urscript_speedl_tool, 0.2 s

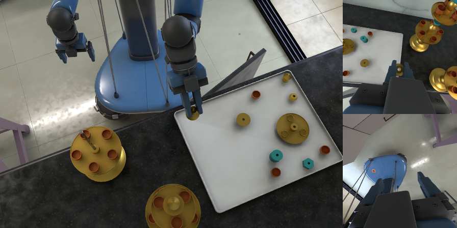R -344 1062 646, 0 100 0, -100 0 -8, 94. L 63 833 341, 21 77 -61, -94 0 -33, 20. Base. Camera 1062, 0 93 37, 100 0 0

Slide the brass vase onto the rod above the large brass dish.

speedl(in_tool([0.000, 0.000, 0.000, 0.00, 0.00, 0.00]), a=5) # right
rq_move(0) # right
speedl(in_tool([0.083, 0.209, -0.059, -0.03, -0.01, 0.05]), a=5) # left
rq_move(226) # left
set_base([0.000, 0.000, 0.00])
